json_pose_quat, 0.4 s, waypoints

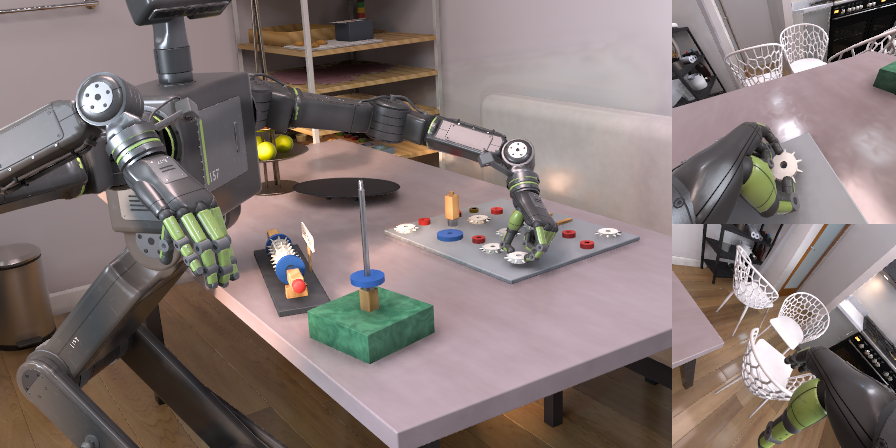R 300 -462 267, 0 0 -100, 94 -35 -1, 96, tips 15 -12 123, 21 106 124, 4 106 125, -13 107 122, -28 104 102. L 577 255 20, -28 -33 -90, -77 64 1, 20, tips 16 -22 106, 17 -70 108, 6 -44 67, -10 -40 60, -21 -40 54. Base. Camera 816 -1284 604, -35 89 -30, 93 35 -8
{"right": {"position": [0.300, -0.462, 0.267], "rotation": [0.003, -0.821, -0.571, 0.001], "gripper": 0.096, "thumb": [0.015, -0.012, 0.123], "index": [0.021, 0.106, 0.124], "middle": [0.004, 0.106, 0.125], "ring": [-0.013, 0.107, 0.122], "little": [-0.028, 0.104, 0.102]}, "left": {"position": [0.577, 0.255, 0.020], "rotation": [0.200, 0.417, -0.882, 0.092], "gripper": 0.020, "thumb": [0.016, -0.022, 0.106], "index": [0.017, -0.070, 0.108], "middle": [0.006, -0.044, 0.067], "ring": [-0.010, -0.040, 0.060], "little": [-0.021, -0.040, 0.054]}, "base": [0.000, 0.000, 0.000]}

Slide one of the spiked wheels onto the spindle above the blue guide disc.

{"right": {"position": [0.299, -0.462, 0.267], "rotation": [0.002, -0.821, -0.571, 0.001]}, "left": {"position": [0.555, 0.211, 0.092], "rotation": [0.202, 0.383, -0.897, 0.084], "gripper": 0.006, "thumb": [0.016, -0.024, 0.105], "index": [0.017, -0.066, 0.106], "middle": [0.006, -0.044, 0.065], "ring": [-0.010, -0.041, 0.059], "little": [-0.021, -0.040, 0.053]}}
